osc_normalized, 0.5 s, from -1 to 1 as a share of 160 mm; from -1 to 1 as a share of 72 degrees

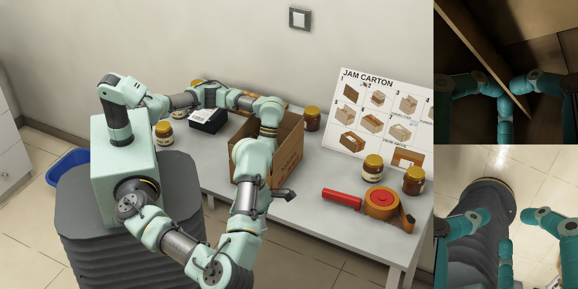R 333 -297 300, 0 0 -100, -76 -65 0, 40, tips 0 -28 146, 24 14 147, -24 14 147. L 439 109 52, -29 -45 -85, 56 64 -53, 7, tips 0 13 130, 9 -6 129, -9 -5 129. Base. Camera 153 -1205 1380, 8 75 -65, 98 -17 -7

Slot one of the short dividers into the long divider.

[0.000, 0.000, 0.000, 0.000, 0.000, 0.000, 0.44, 0.000, 0.000, 0.000, 0.000, 0.000, 0.000, 0.000, 0.000, 0.000, 0.000, 0.000, 0.000, 0.000, 0.000, 0.000, 0.74, 0.000, -0.007, -0.003, 0.000, 0.003, 0.000, -0.001, 0.003, 0.000, 0.000, 0.000, 0.000]
